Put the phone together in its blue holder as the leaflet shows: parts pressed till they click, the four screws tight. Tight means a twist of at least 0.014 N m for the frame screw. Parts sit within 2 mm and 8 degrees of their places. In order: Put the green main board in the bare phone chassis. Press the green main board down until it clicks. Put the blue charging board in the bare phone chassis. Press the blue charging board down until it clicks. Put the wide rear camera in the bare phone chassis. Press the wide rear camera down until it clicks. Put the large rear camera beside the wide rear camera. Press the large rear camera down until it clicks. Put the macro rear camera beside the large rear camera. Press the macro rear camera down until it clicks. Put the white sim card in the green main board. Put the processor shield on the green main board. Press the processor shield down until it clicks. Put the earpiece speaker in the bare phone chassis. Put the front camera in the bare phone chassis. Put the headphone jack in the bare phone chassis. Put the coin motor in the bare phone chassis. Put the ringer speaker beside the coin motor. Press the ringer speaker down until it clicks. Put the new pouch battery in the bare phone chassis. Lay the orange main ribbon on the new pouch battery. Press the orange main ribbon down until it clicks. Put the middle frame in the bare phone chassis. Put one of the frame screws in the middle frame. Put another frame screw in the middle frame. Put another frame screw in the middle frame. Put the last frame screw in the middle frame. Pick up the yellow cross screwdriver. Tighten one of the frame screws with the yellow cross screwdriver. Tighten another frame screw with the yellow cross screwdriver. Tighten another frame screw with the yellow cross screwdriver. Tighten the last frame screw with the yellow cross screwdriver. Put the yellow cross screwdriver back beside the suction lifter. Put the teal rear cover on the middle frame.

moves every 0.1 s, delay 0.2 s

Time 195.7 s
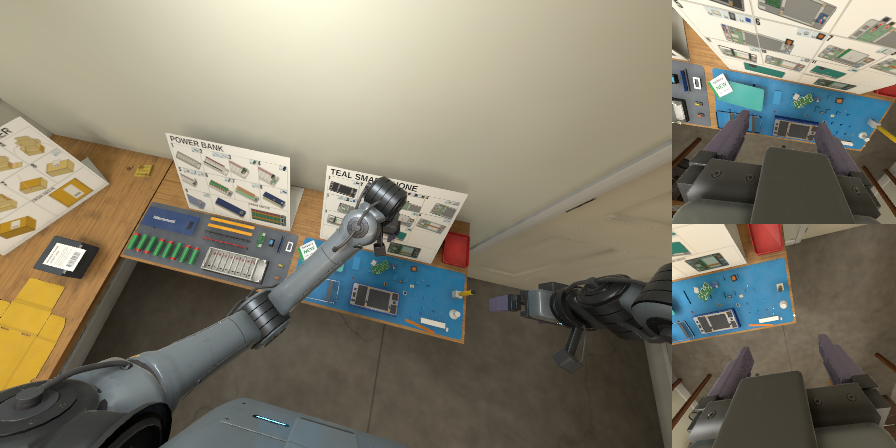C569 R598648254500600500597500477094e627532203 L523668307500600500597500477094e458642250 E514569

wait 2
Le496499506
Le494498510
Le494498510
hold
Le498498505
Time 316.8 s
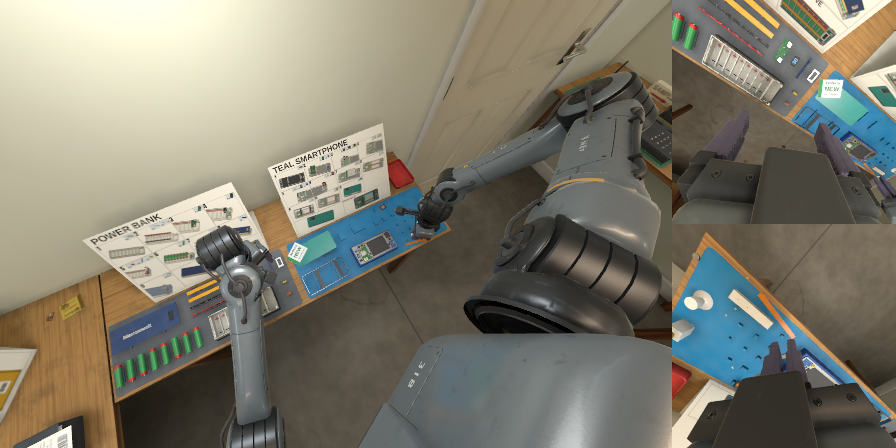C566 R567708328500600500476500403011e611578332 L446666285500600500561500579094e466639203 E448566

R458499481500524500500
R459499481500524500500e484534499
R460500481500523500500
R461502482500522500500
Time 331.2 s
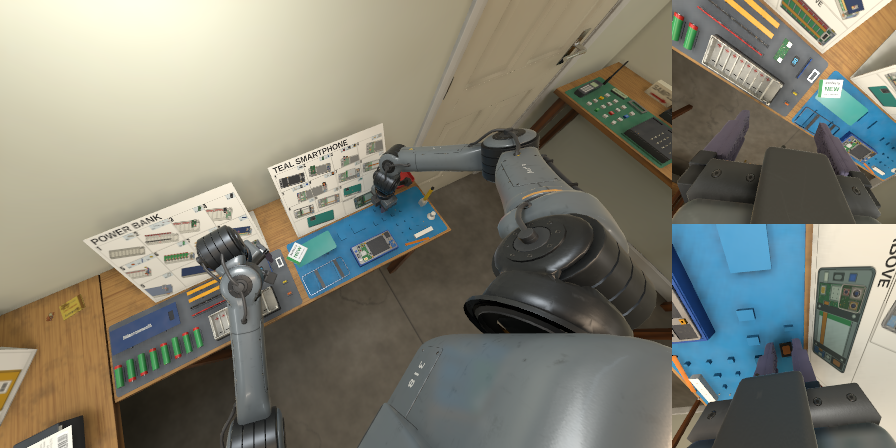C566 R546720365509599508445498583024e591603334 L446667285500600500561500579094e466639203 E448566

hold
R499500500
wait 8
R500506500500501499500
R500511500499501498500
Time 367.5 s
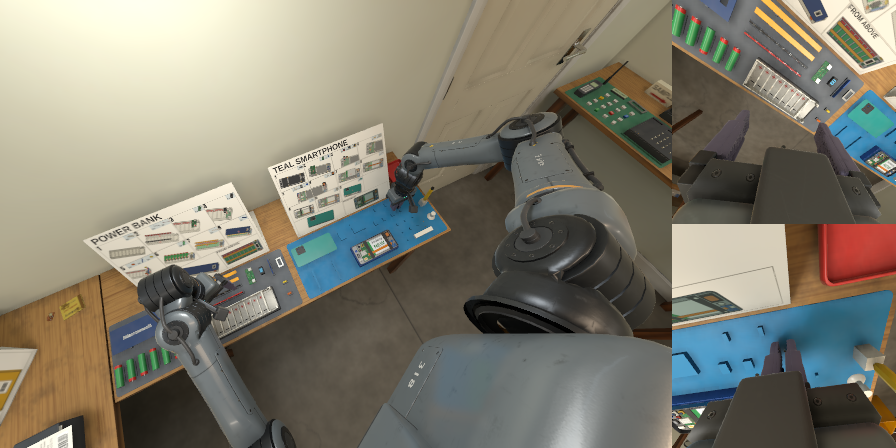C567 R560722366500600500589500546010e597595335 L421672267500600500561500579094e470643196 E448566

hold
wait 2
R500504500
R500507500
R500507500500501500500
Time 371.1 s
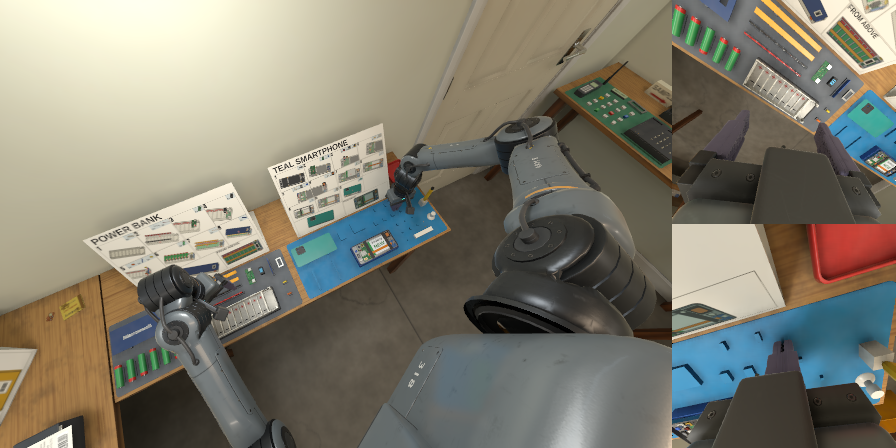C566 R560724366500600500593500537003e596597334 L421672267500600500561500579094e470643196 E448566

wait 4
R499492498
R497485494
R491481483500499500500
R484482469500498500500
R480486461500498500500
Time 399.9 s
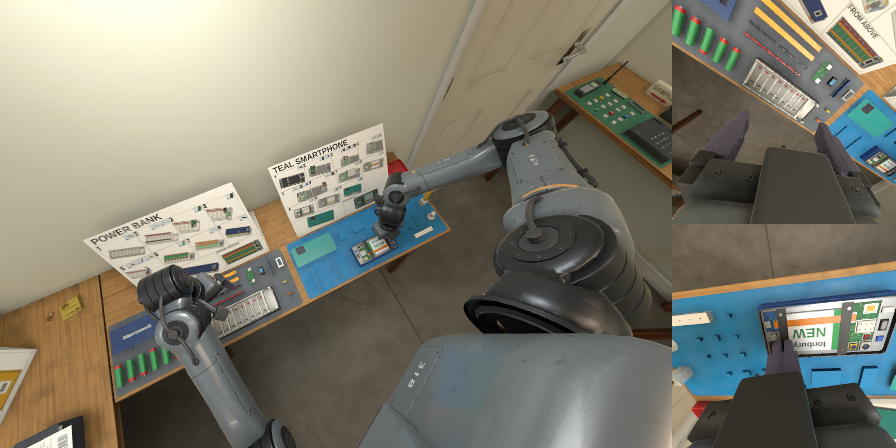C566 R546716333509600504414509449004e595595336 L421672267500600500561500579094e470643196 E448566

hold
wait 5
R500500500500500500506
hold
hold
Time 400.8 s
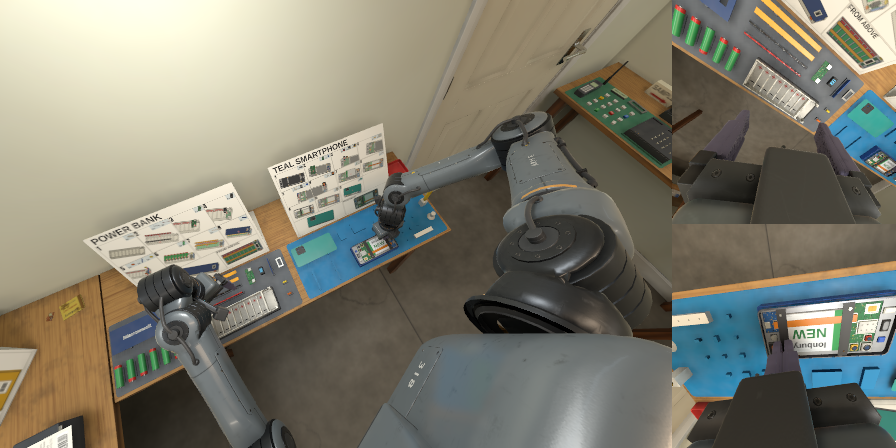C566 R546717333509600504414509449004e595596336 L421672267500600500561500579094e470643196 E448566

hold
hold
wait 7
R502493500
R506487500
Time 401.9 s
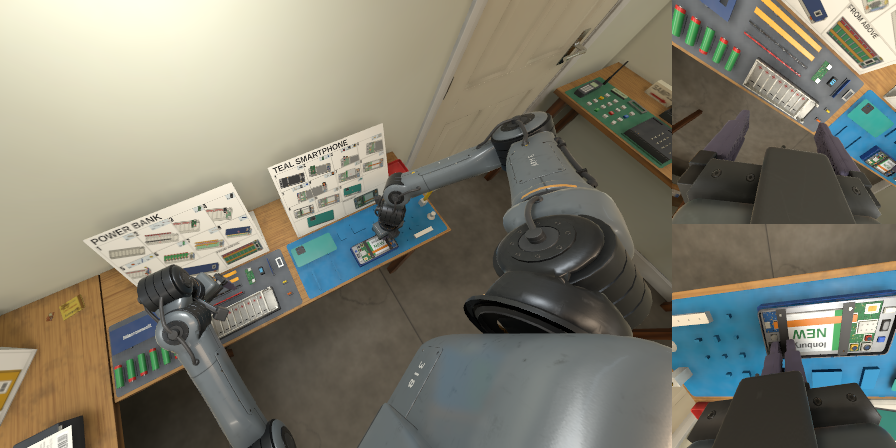C566 R546717333509600504414509449009e595596336 L421672267500600500561500579094e470643196 E448566

R519487501500501501500
R534490500499502502500
R546496500499502502500
R550500500499501502500
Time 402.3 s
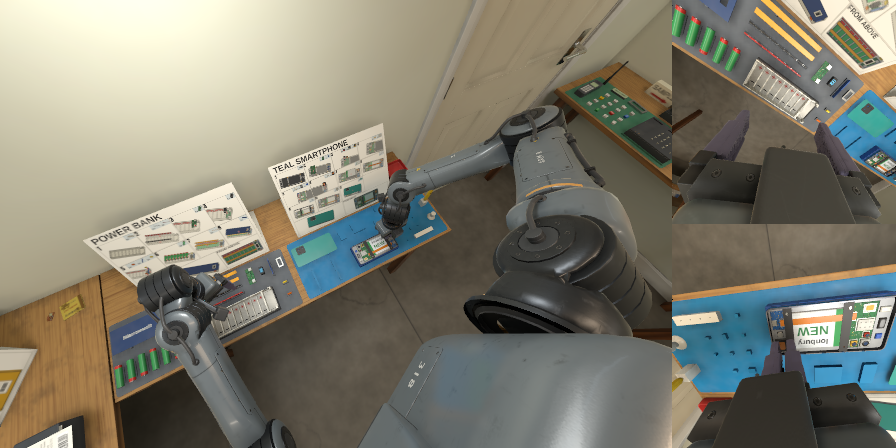C566 R552712333507600504414508450009e601588335 L421671267500600500561500579094e470643196 E448566

R550503500499501503500
R550504501499502503500
R549505501499502503500
R547507501499501502500
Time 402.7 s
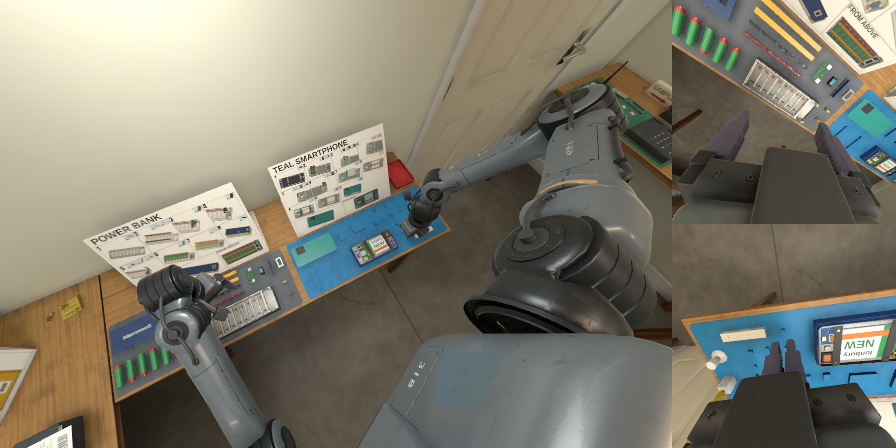C566 R574713333504600502412505452009e610577332 L421672267500600500561500579094e470643196 E448566

R542511500499501502500
R536515500499501502500
R524517499
R512515499500501501500
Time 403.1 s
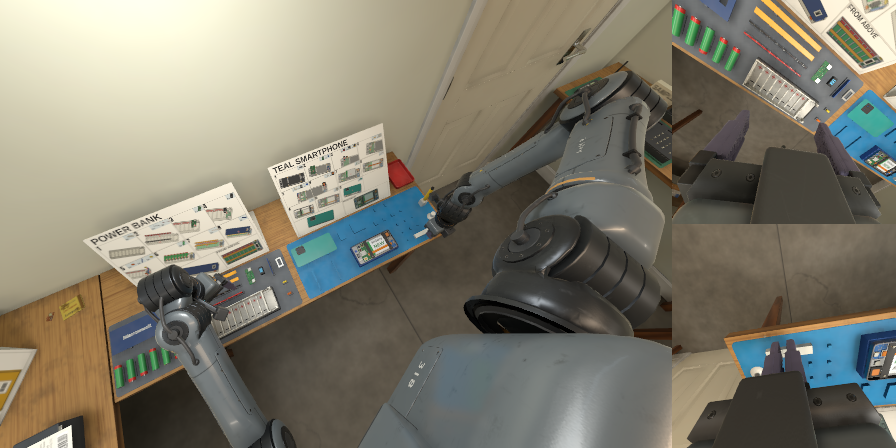C566 R595717333501600500411501454009e613574331 L421672267500600500561500579094e470643196 E448566

R504509500
R501503500
hold
hold
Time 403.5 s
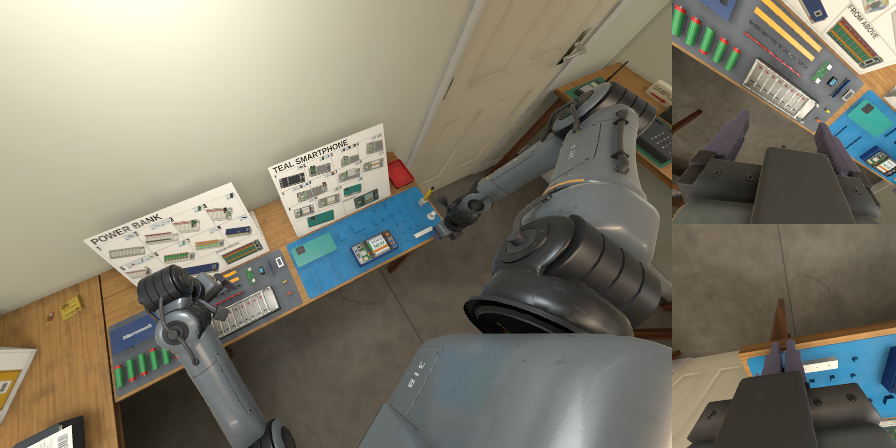C567 R598722333500600500411500455009e612577331 L421672267500600500561500579094e470643196 E448566

hold
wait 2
R500505500
R500509499
R500507498
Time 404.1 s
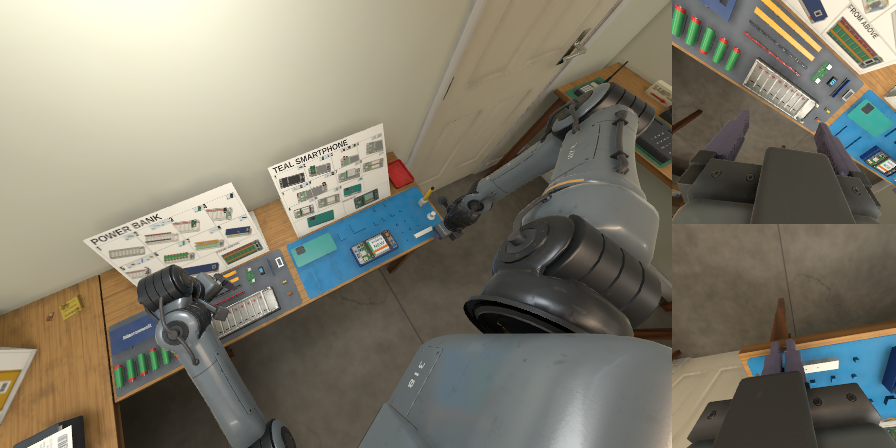C566 R598723333500600500411500455009e612578331 L421672267500600500561500579094e470643196 E448566

R500502500
hold
hold
R500500500
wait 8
R500499501500502500500
R500499501500503500500
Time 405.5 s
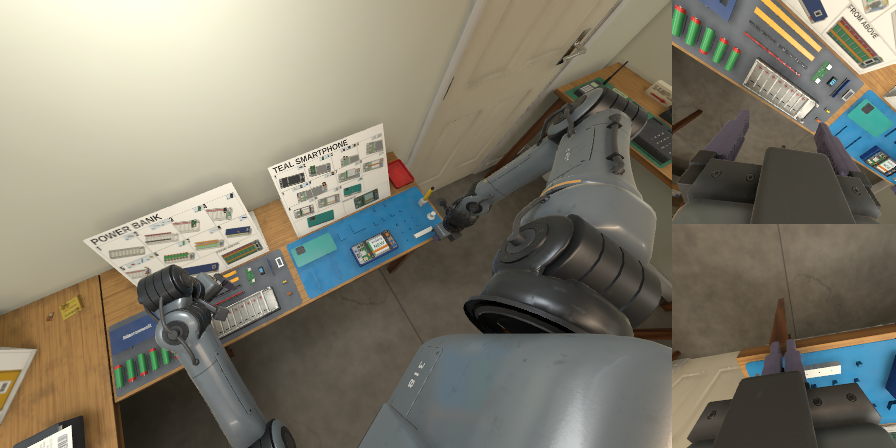C566 R598724333500600500411500455009e612580331 L421672267500600500561500579094e470643196 E448566

R500500500500502500500
hold
hold
hold
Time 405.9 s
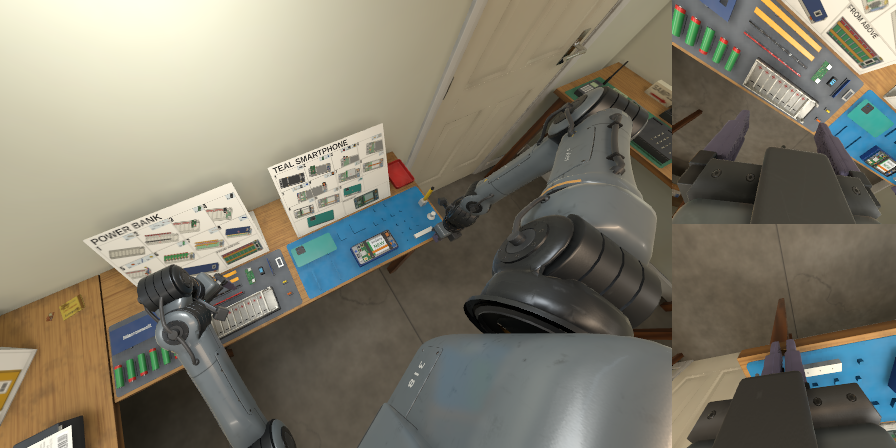C566 R598724333500600500409500458009e612579331 L421672267500600500561500579094e470643196 E448566

hold
R500500500500499500500
R500500500500498500500
R500500500500498500500
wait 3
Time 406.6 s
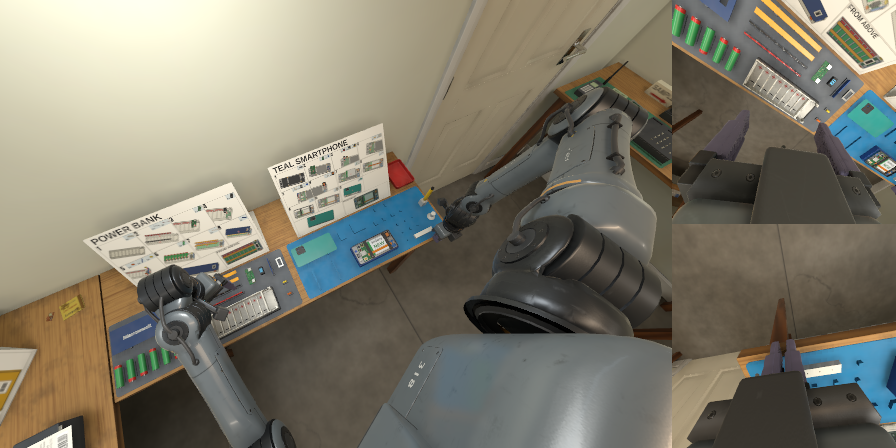C566 R598724333500600500410500456009e612579331 L421672267500600500561500579094e470643196 E448566

hold
R500500500500500500503
R500500500500500500503
R500500500500500500503
R500500500500500500497
hold
R500500500500500500497
hold
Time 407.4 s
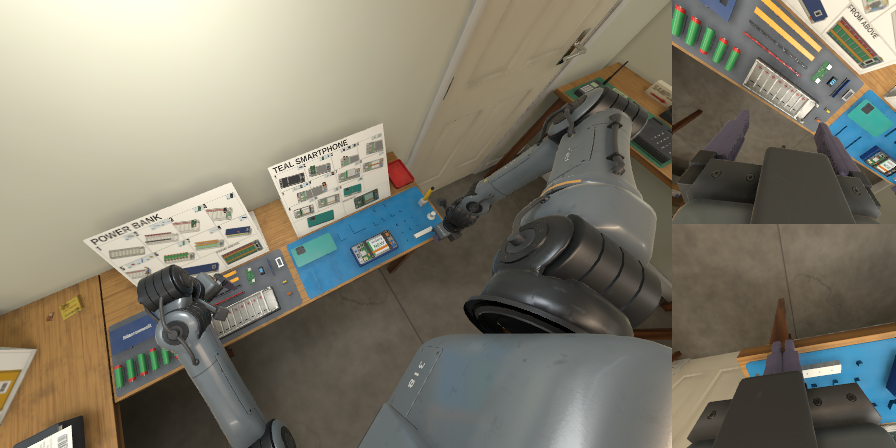C566 R598724333500600500410500456004e612579331 L421672267500600500561500579094e470643196 E448566

R500500500500500500504
hold
hold
hold
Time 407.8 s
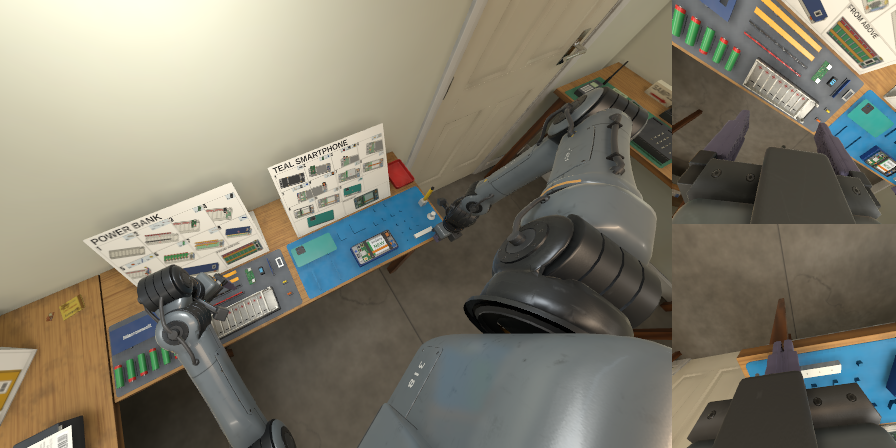C566 R598724333500600500410500456003e612579331 L421672267500600500561500579094e470643196 E448566

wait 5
R500500500500500500497
hold
hold
hold
R500500500500500500506
hold
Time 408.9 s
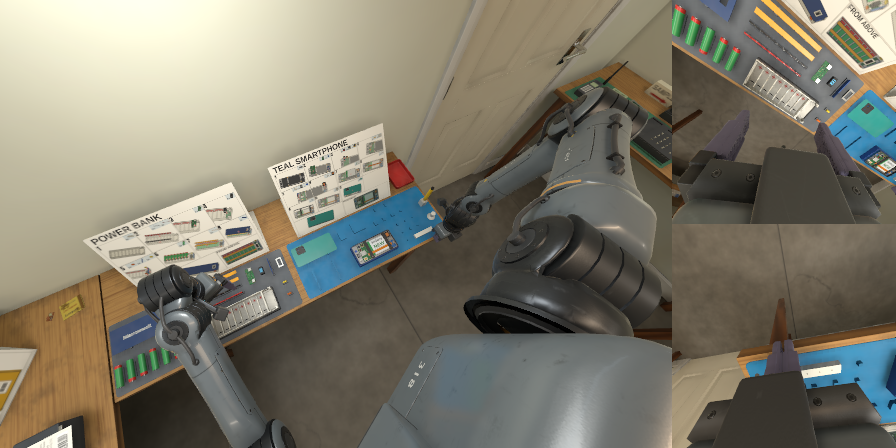C566 R598724333500600500410500456003e612579331 L421672267500600500561500579094e470643196 E448566

hold
hold
hold
hold
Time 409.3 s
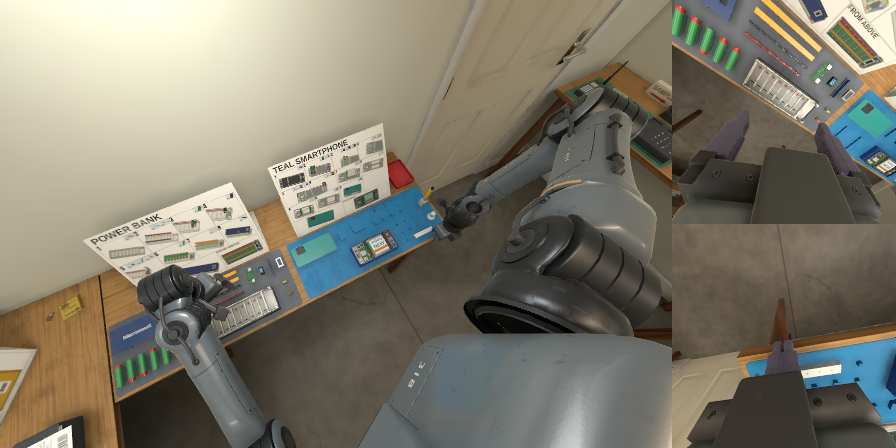C566 R598724333500600500410500456003e612579331 L421672267500600500561500579094e470643196 E448566

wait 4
R498492500
R494484499
R481480498
R467481496
R456486494
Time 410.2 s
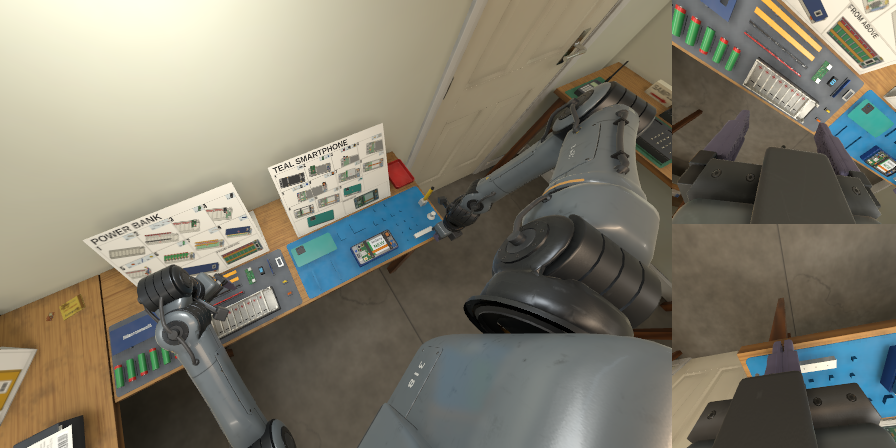C567 R596719333500600500410500456003e613575331 L421672267500600500561500579094e470643196 E448566

R451491493
R448495492
R447497493
R447498493
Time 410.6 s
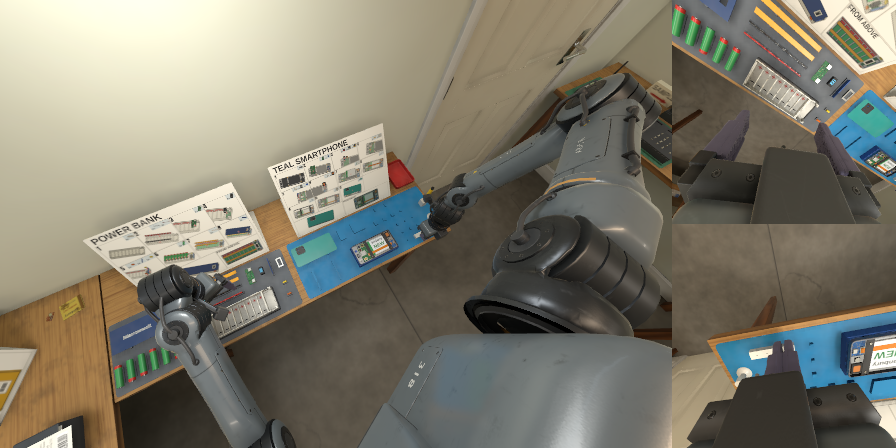C566 R577714330500600500410500456003e610577332 L421672267500600500561500579094e470643196 E448566

R447499493
R447499493e475527507
R447499493
R449500494500499500500
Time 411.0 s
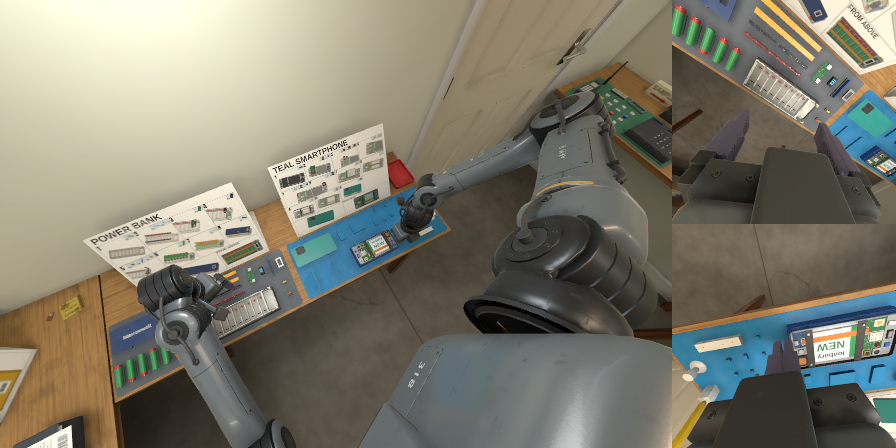C566 R553713327500600500410500456003e602588335 L421672267500600500561500579094e470643196 E448566

R454502493
R466506495
R480509497
R492506499
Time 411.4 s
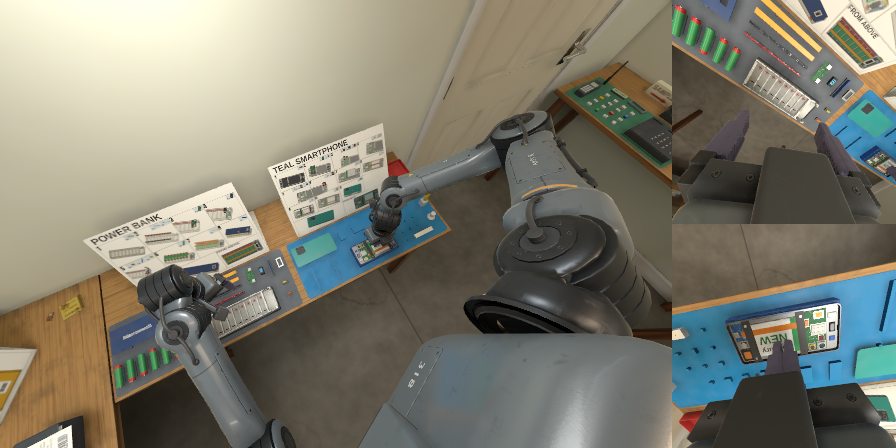C566 R531714323500600500411500455003e590599336 L421671267500600500561500579094e470643196 E448566

R498502500
hold
hold
hold
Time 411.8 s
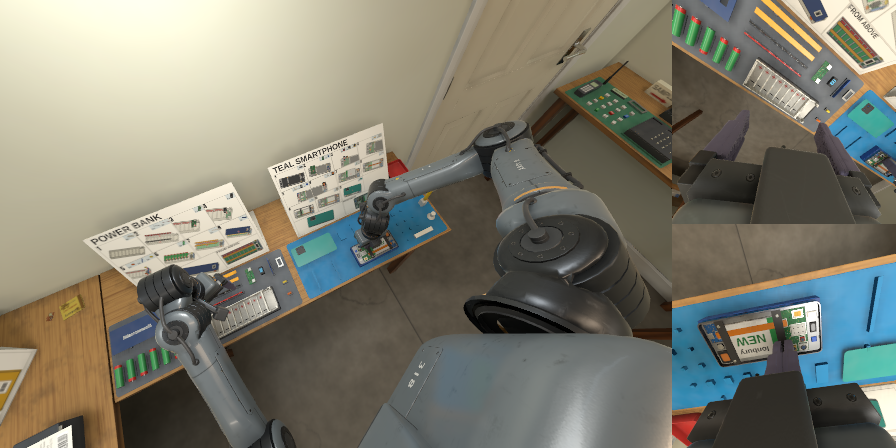C567 R528715323500600500411500455003e588601336 L421672267500600500561500579094e470643196 E448566

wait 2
R500502500
R500503501
hold
R500501500
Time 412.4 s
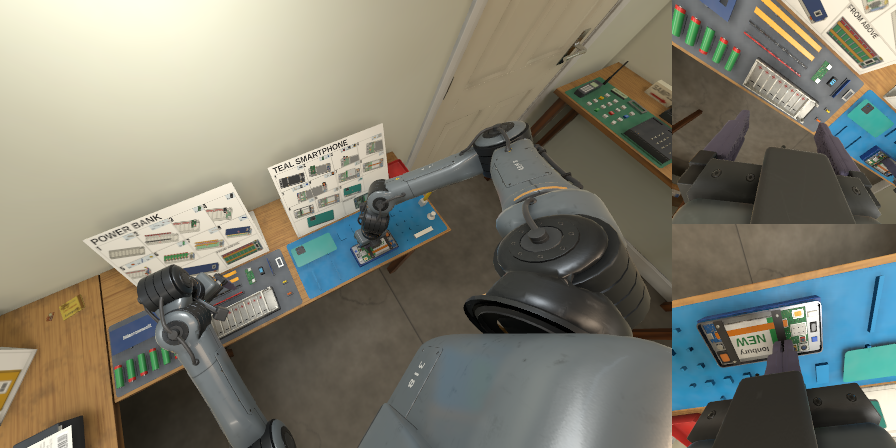C566 R529716323500600500411500455003e588601336 L421672267500600500561500579094e470643196 E448566

hold
hold
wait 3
R500500500500498500500
R500500500500496500500
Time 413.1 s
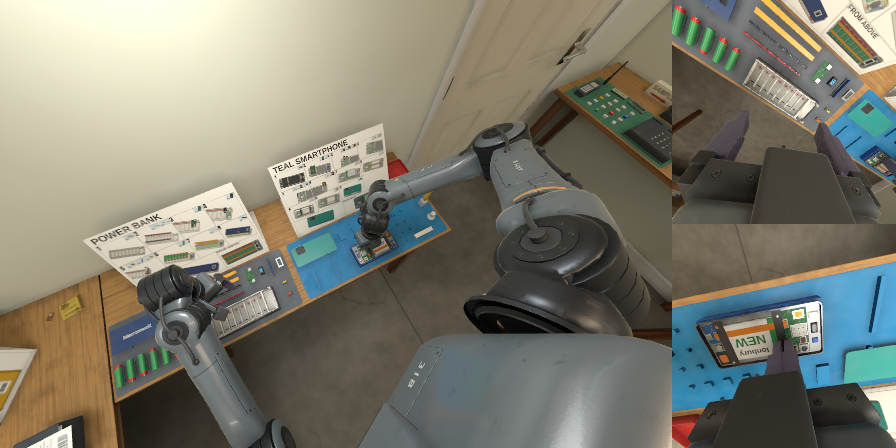C566 R529716323500600500411500455003e588602336 L421672267500600500561500579094e470643196 E448566

hold
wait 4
R500501500
R500502500
hold
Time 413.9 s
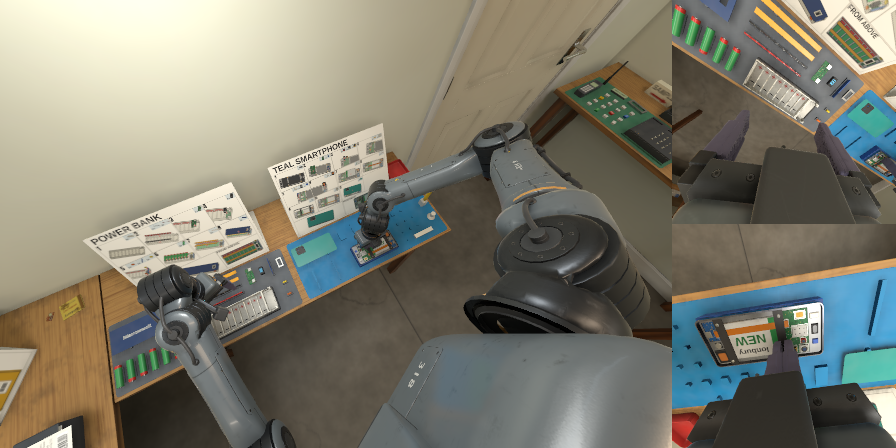C566 R529716323500600500412500452003e588602336 L421672267500600500561500579094e470643196 E448566

hold
hold
hold
hold
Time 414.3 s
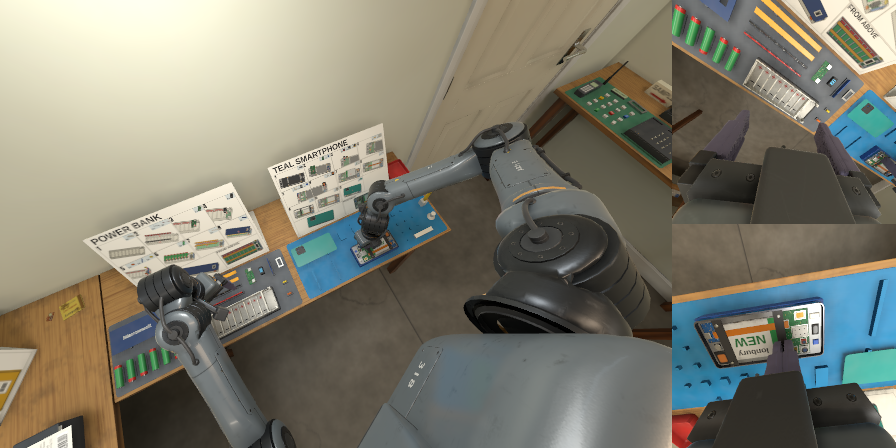C566 R528717323500600500412499452003e588602336 L421672267500600500561500579094e470643196 E448566

hold
hold
R500500500500500500510
R500500500500500500507
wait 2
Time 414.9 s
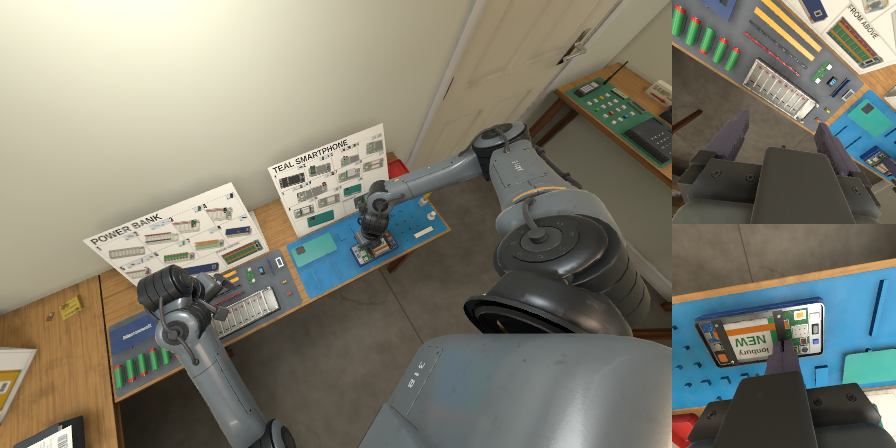C566 R529717323500600500412500452003e588602336 L421672267500600500561500579094e470643196 E448566

hold
hold
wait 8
R501491501
R504482503500501500524
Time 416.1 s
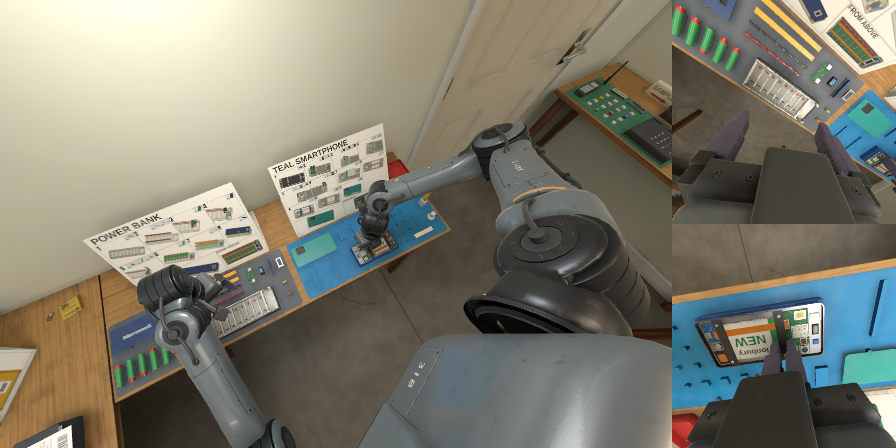C566 R529716323500600500413500452010e588602336 L421672267500600500561500579094e470643196 E448566

R513475511500505500500
R524473519500509499500
R531475524500512499500
R534480527500513500500
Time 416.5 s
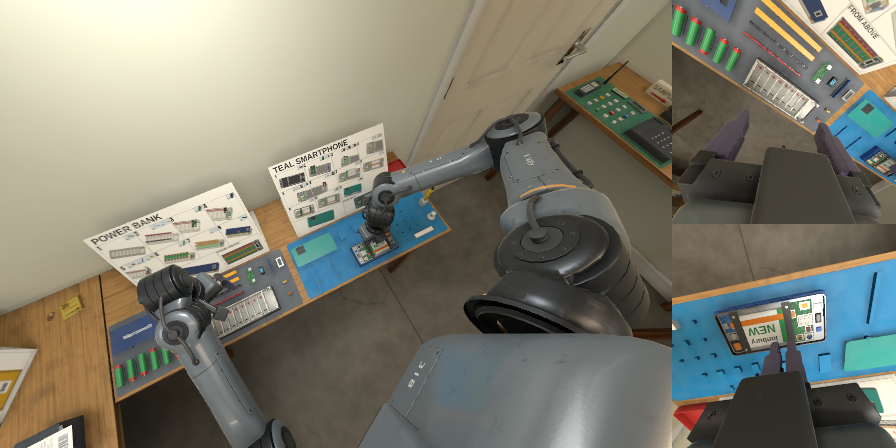C567 R536705330500600500408500460012e594593337 L421672267500600500561500579094e470643196 E448566

R537484529499514500500
R538486530499515500500
R539486531500516500500
R540487531500516500500
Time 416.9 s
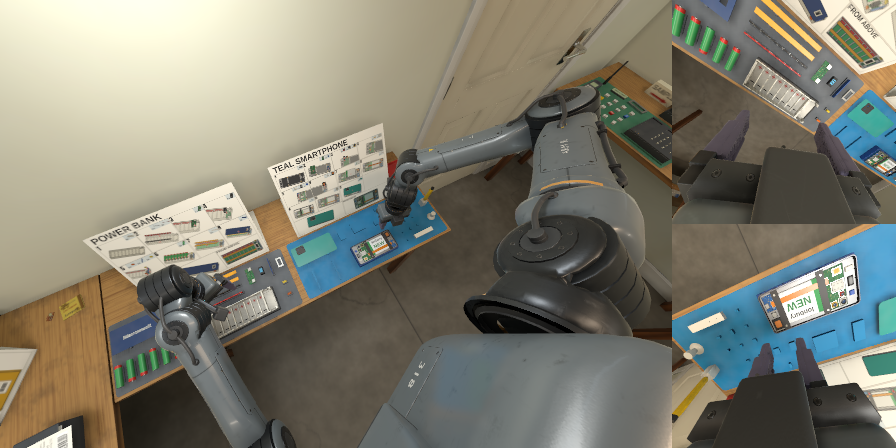C567 R550699341500600500402500479034e605579335 L421672267500600500561500579094e470643196 E448566

R540488531500515500500
R540488532500515500500
R540488531500516500500
R539488531500516500500
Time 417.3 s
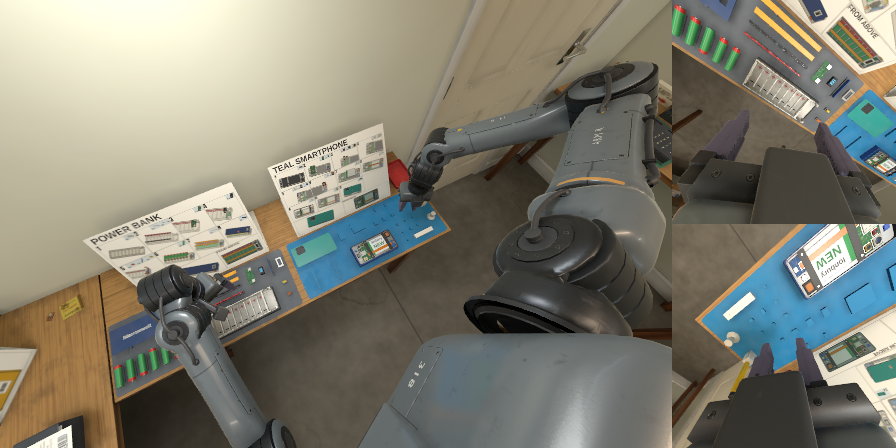C566 R570693356500600500400500506034e611568332 L421672267500600500561500579094e470643196 E448566

R538489531500515500500
R536492529501514500500
R527499520501510500500
R515505511500506500500
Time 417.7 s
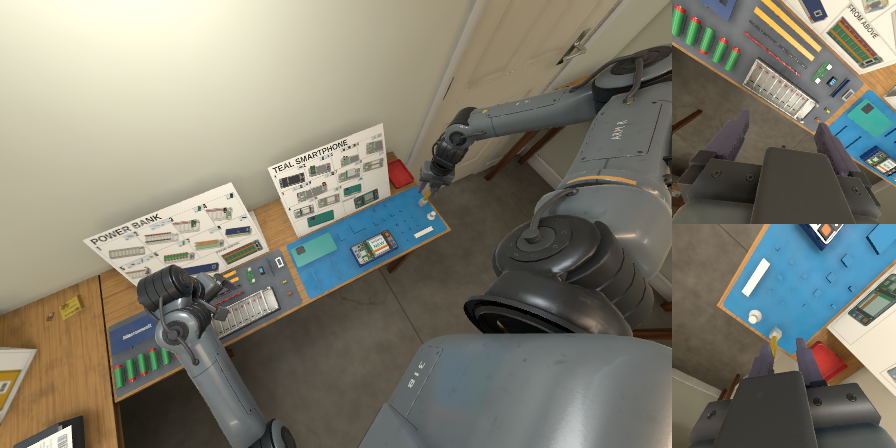C566 R586689369500600500404500528034e614562330 L421672267500600500561500579094e470643196 E448566

R506505505
hold
hold
hold
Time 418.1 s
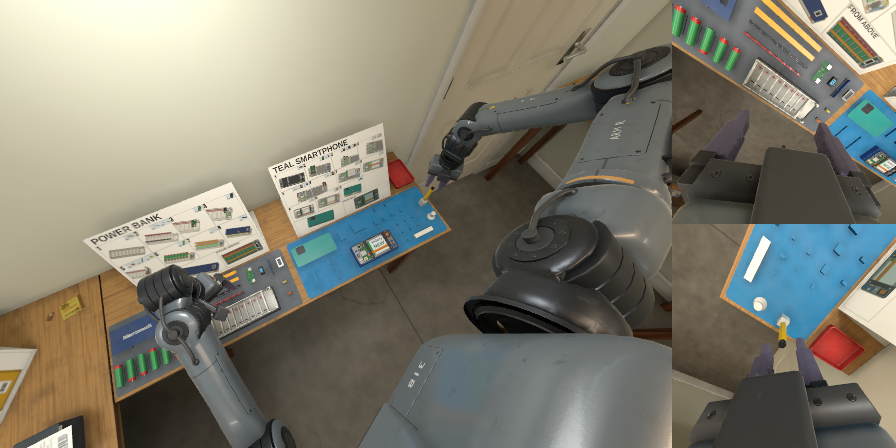C567 R589690371500600500405500531034e614563331 L421672267500600500561500579094e470643196 E448566

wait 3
R500501500500507500500
R501503500500514500500
R501504499500518500500
R500504499500520500500
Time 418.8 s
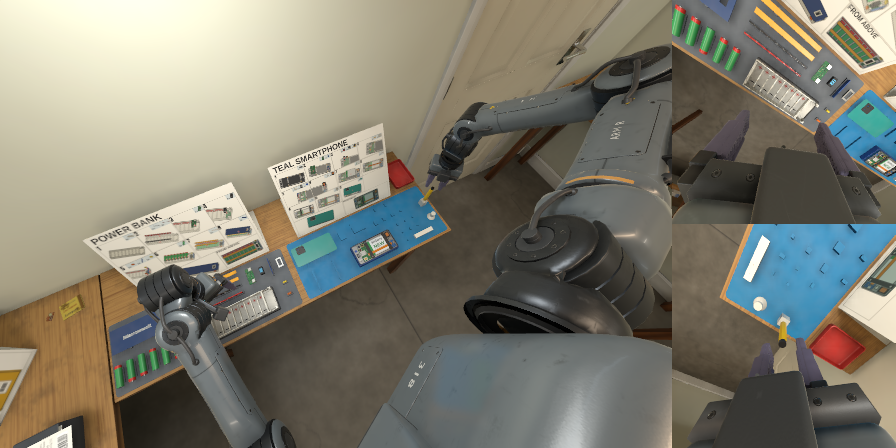C566 R589691371500600500409500541034e614563331 L421672267500600500561500579094e470643196 E448566

R500506500500518500500
R500510500500514500500
R500518499500508500500
R501526499
